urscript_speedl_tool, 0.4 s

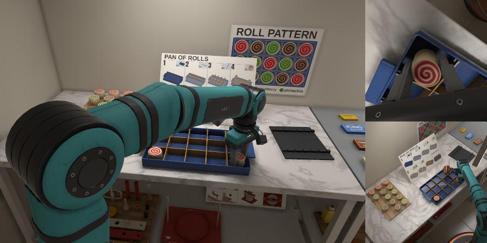R 202 557 678, 0 100 0, -78 0 -62, 42. Base. Camera 599, 1 52 85, 100 -2 0

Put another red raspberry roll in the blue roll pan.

speedl(in_tool([0.000, 0.000, 0.016, 0.00, 0.00, 0.00]), a=5)
rq_move(162)
set_base([0.000, 0.000, 0.000])
